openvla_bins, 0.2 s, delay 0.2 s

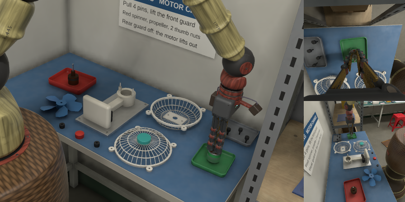R 194 130 1121, -11 84 53, -54 40 -74, 14. Base. Camera 1565, 9 -84 -54

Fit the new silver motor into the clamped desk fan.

103 103 142 128 128 128 0 128 128 128
